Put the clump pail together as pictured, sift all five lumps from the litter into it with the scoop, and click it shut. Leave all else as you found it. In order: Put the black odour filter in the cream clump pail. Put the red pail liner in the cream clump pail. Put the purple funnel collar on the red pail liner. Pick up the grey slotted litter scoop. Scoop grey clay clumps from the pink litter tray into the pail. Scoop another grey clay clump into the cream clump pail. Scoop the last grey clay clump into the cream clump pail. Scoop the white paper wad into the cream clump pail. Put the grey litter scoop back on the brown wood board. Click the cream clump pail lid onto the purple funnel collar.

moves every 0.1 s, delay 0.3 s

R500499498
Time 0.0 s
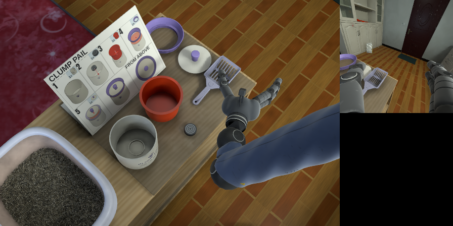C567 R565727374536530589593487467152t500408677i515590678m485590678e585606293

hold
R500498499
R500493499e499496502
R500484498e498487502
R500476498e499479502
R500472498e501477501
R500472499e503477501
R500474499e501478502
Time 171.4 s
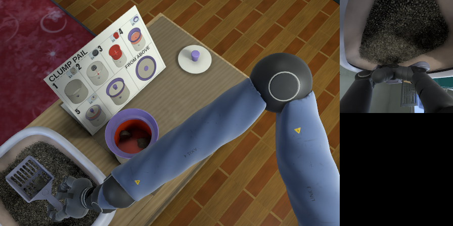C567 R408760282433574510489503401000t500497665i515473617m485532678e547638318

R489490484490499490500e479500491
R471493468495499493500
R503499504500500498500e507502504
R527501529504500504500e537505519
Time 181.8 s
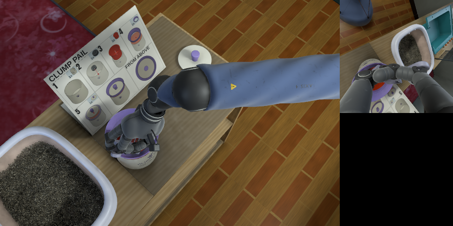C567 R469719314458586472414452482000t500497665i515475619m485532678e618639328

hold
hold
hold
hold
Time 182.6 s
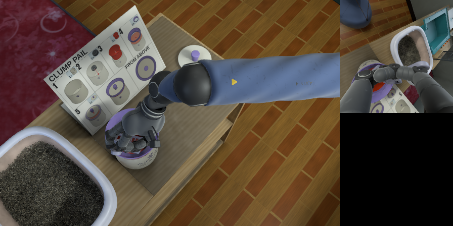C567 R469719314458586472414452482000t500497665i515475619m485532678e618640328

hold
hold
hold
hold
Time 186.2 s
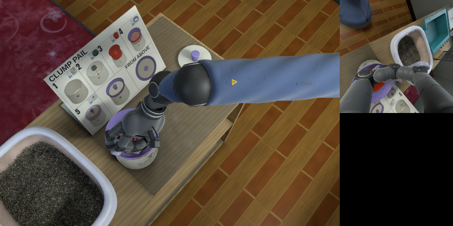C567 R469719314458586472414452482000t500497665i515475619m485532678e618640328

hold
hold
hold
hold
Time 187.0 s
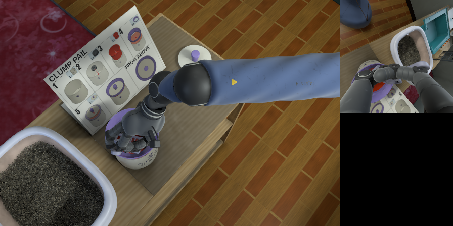C567 R469719314458586472414452482000t500497665i515475619m485532678e618640328

hold
hold
hold
R500496498
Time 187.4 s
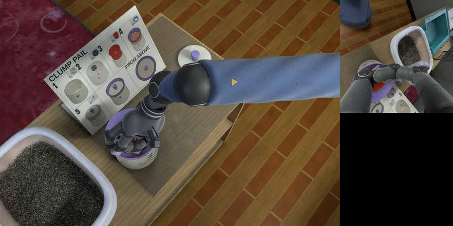C567 R469719314458586472414452482000t500497665i515475619m485532678e618640328

R500482494499500500500
R498468489497499500500
R494465485496497500500e496491496
R489473482495495500500e488493498
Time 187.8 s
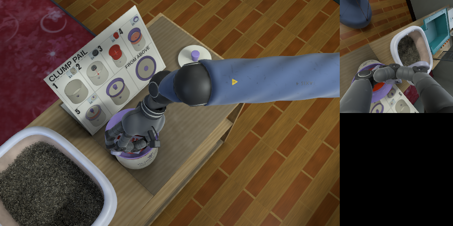C567 R469716313458586471414452483000t500497665i515475619m485532678e618639328

R480485477493491500500e476499502
R473495472491488499500e464505507
R469501470489486499500e456508508
R468502469489485499500
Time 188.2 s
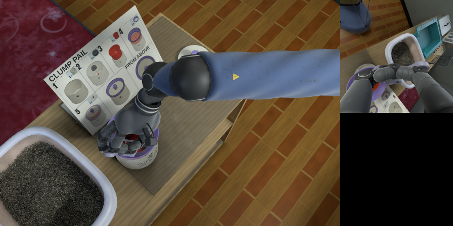C567 R464705306460583462416450480000t500497665i515475619m485532678e613636326

R468503468489484499500
R469503468489484499500
R469504469488485499500
R469504470489485499500e447514500
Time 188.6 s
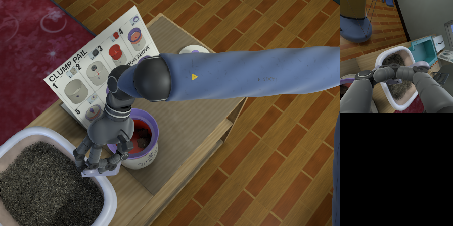C567 R452706295470578445419449471000t500497665i515475619m485532678e599637328

R474506475490484499500e448509495
R479507480492484498500
R485509488493484498500
R489511492494483498500
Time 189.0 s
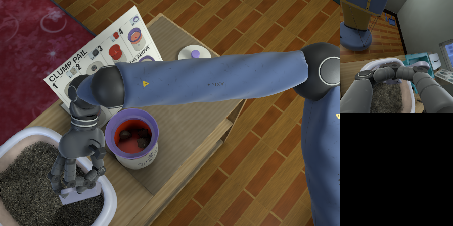C567 R439708281489567427427445461000t500497665i515475619m485532678e571642328

R492513495495482497500
R493513496496482496500
R494514497496483497500
R495516498497485497500
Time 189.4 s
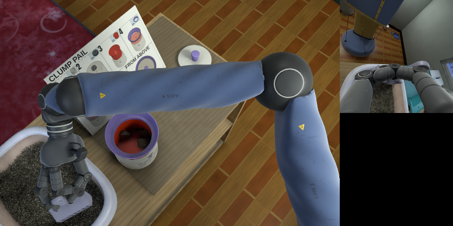C567 R434712278507560421435443451000t500497665i515475619m485532678e556641323

R497521499497489497500
R499525498498492498500
R500532498498495498500
R500534498
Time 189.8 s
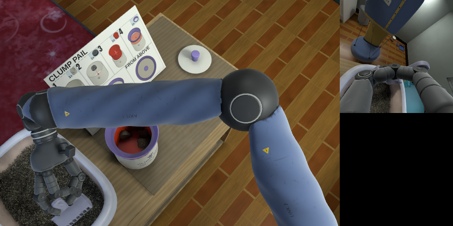C567 R432718278528555421445442440000t500497665i515475619m485532678e536637311

R500535498500500499500
R500532498
R500528498
R501524497501500501500
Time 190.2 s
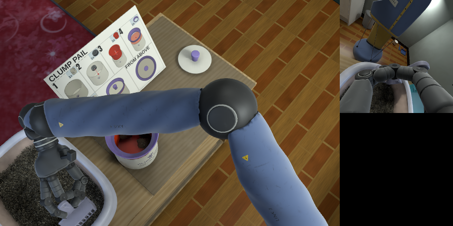C567 R433734278534552421447442439000t500497665i515475619m485532678e526644310

R501522498
R501521498502501502500
R503516498505503505500
R506508499508504508500
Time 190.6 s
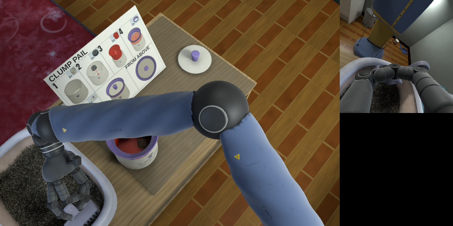C567 R433744277533552422447442438000t500497665i515475619m485532678e525648311

R509502499511506511500
R509501499512508512500
R508501502512510511500i500500501
R505503503512511510500e539489513
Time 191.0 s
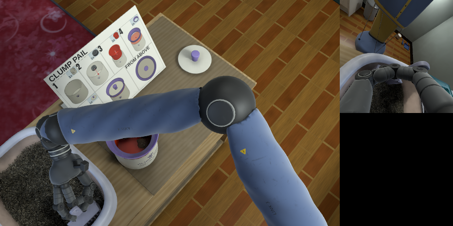C567 R435751277524563426450443435000t500497665i515475619m485532678e532646315

R502504503512513510500i500500502e536490511
R500504501512513509500
R496505500512513508500
R491507498513513508500
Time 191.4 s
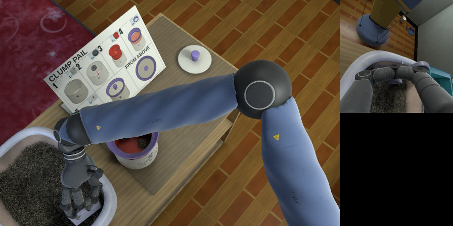C567 R437753279503576435447446434000t500497665i515474619m485532678e549641320

R486510498514511508500
R483512498515508509500
R481513499516506509500
R481514501517504508500
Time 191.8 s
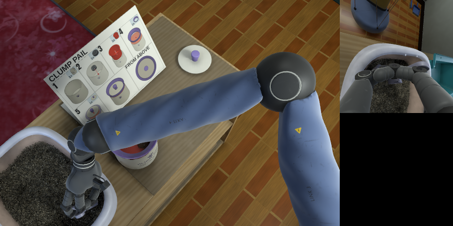C567 R433757279485586450441452435000t500497665i515474619m485532678e556638321

R483514502517502508500e485494489
R484515502517501508500i500501499e486501495
R485513502517501509500i500501498
R487511501518501509500
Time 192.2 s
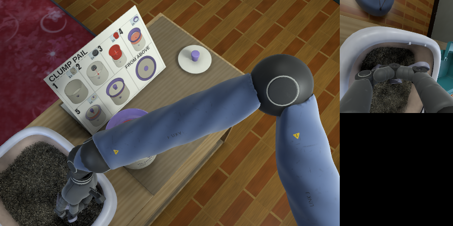C567 R426764280474592471442461428000t500496666i515474620m485532678e550634317

R488507499519500509500i500501499
R488505499519499509500i500501501
R488501500518497509500i500501503
R488498502518495509500e487496489
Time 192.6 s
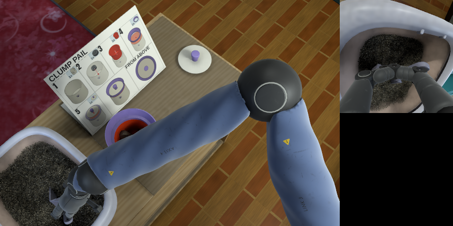C567 R420769282465593490445471422000t500496666i515475617m485532678e546634315

R489494503517494509500e492503497
R491492502516492509500e495503499
R493490501515490509500e500499499
R494488500513488509500
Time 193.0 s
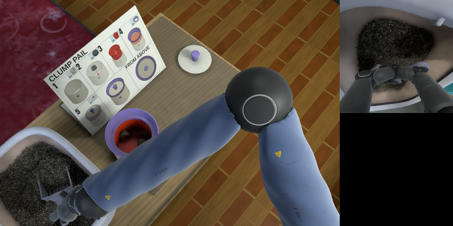C567 R415769284455588510452485413000t500496666i515475618m485532678e539630308

R495486500511487508500e512507513
R496485499510486508500e519516523
R496486499508485507500e522517524
R496487498507485506500i500499500e521512519
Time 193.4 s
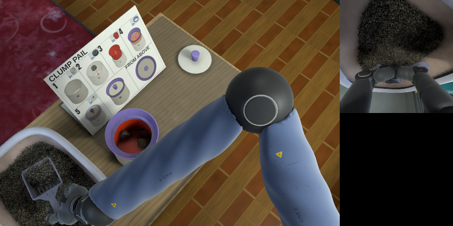C567 R411764285441579518470499405000t500497665i515475619m485532678e541630309

R497490497504490504500e513507512
Ri500498500e506505507
hold
R500499499501500501500i500500501
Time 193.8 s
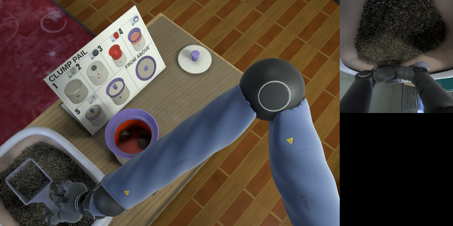C567 R409760285433573513487506401000t500497665i515475619m485532678e547634315

Ri500501501
R501498499500500501500
R500498498500500501500
hold
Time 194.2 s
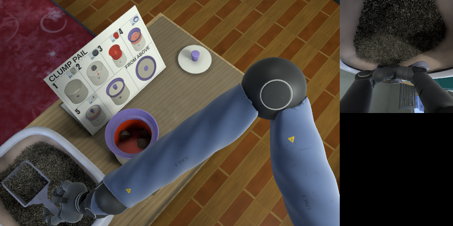C567 R409760285432572513489507401000t500496665i515474619m485532678e549634316

hold
hold
hold
hold
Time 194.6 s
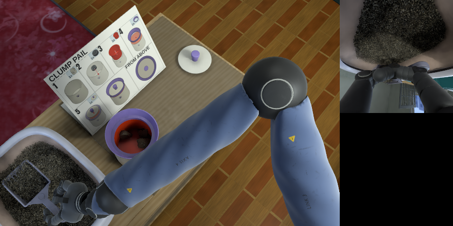C567 R409760284432572512489506401000t500497665i515474619m485532678e549635316

R494499492
R491499488
R506499505e508502505
R521498523e528502514
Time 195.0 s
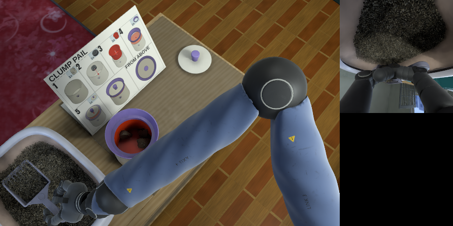C567 R409760284432572512489506401000t500497665i515474619m485532678e549635316

R504497502499500500500e504501503
R480499472498500499500e470500486
R494501488498500496500e492501497
R528500526498500495500e537504519
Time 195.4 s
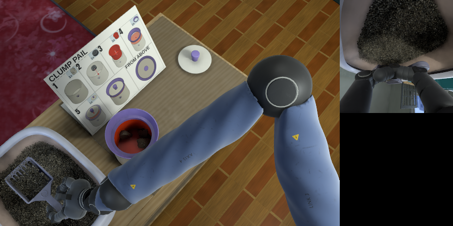C567 R411759287431572512489506401000t500497665i515474619m485532678e551635317

R519498512495500495500e520502511
R483498469494500495500e470500486
R484501474495499493500e477500490
R522501520496500494500i500501499e529503515
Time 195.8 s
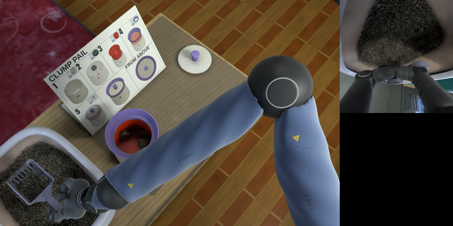C567 R414760287436576508489501401000t500497665i515474620m485532678e554634318

R527497525497500497500
R490497482498500499500i500501498e480502492
R475500470
R507501509e513503508
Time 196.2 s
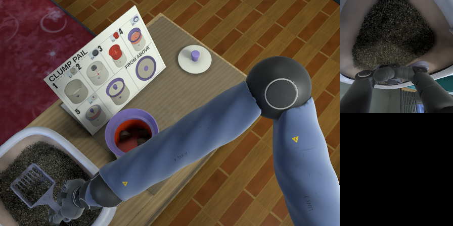C567 R416760287442581503489496401000t500497665i515475619m485532678e555634319

R524498530502500502500i500500501e535505519
R497496498504500506500e496503500
R466499467507500508500e458501482
R484499494509500509500e489503498
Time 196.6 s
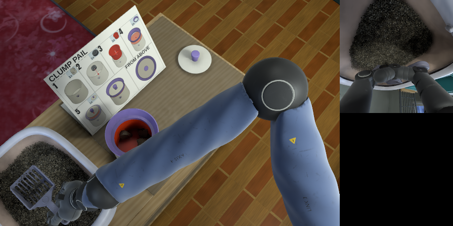C567 R414761286443582504488496401000t500497665i515475617m485532678e550634316

R517498533509500510500i500499501e534508521
R509496517507500509500e514508512
R473497472504500506500i500499502e462504484
R475500474503500503500e470502487
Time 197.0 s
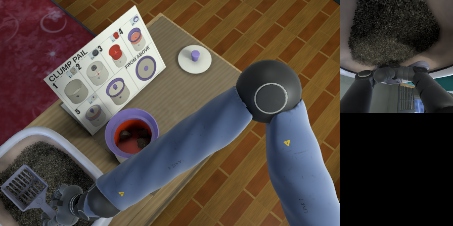C567 R409760284434575511489505401000t500497665i515475618m485532678e546634315

R514500518e525505515
R529497528498500498500i500500499
R500497486493500494500e491499495
R480500461491500489500e465496481
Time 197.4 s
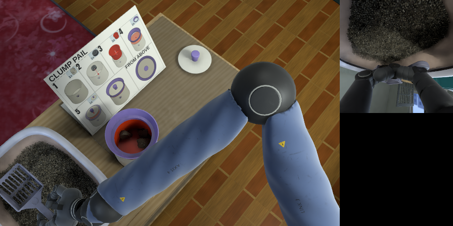C567 R406760283429569515489510401000t500497665i515474620m485532678e544635314

R503500491489500486500e502498499
R535495532488500485500e543501520
R518490515489500488500e517501508
R476490472492499491500e465500484
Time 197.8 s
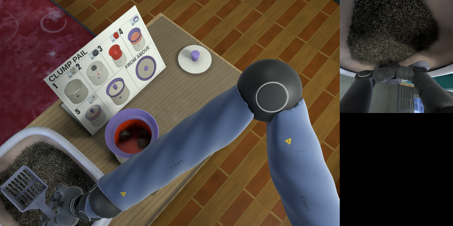C567 R407760280437577508489501401000t500497665i515474619m485532678e545634314

R480496479e476500489
R520501522501500500500e528503514
R521503520505501507500
R483505476509500512500e474505492
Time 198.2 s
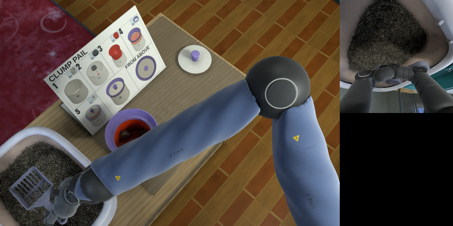C567 R409757280449586496489489401000t500497665i515474619m485532678e548633315

R474507473512500513500e468504488
R504503516513500514500i500501500e515506511
R516497527509501511500e527508518
R492496493504500506500e488505498
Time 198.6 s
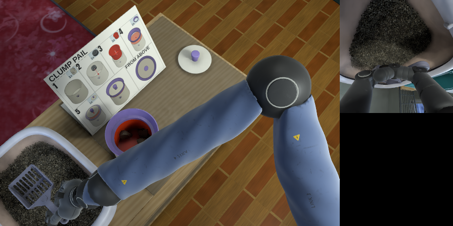C567 R409760280440580503490497401000t500497665i515474619m485532678e549634316

R480500473499500499500
R498502488495500493500
R515500506494500493500
R514498508
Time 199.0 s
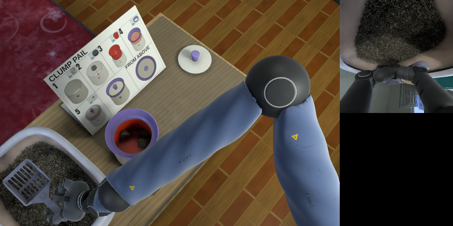C567 R407760282432573511489505401000t500497665i515475619m485532678e546634315

R505498502499500499500
R499499498
hold
R499499498500500499500
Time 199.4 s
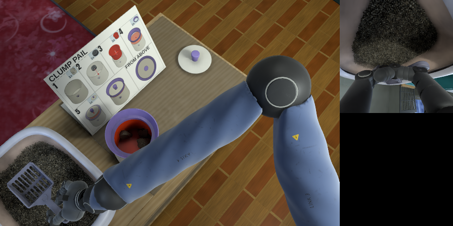C567 R412760284437577507489500401000t500497665i515475619m485532678e551635317

hold
hold
hold
hold
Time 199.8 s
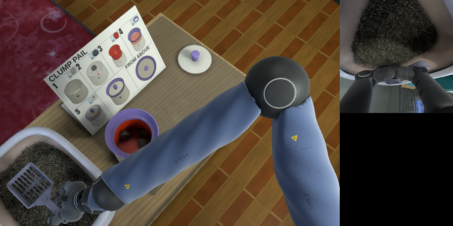C567 R411760283438578507489500401000t500497665i515475619m485532678e550634317

hold
hold
hold
hold
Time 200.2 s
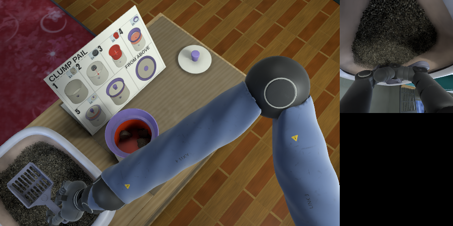C567 R411760284438578507489500401000t500497665i515475619m485532678e550634317

hold
hold
hold
hold
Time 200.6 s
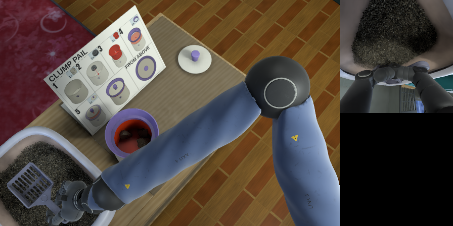C567 R412760284438578507489500401000t500497665i515475619m485532678e550634317

hold
hold
R501491496495500495500e501496498
R502484493490500489500e502492495
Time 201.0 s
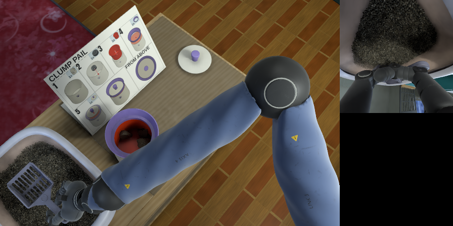C567 R411760284438578507489500401000t500497665i515475619m485532678e550634317

R503478492488500486500
R503479491488499485500
R502479491488499485500
R502480491488500485500
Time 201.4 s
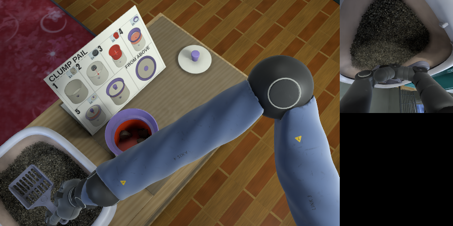C567 R413756282447585498488490401000t500497665i515475619m485532678e551631315

R502480491488500485500e489499494
R503480492487500485500e487500494
R502480492487499485500
R502480491487499485500
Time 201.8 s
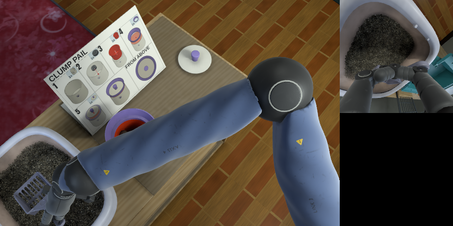C567 R414748278466592482485476404000t500497665i515475619m485532678e548630313

R502481491488500485500
R502481491488500485500
R503481491487500485500
R503481491487499485500
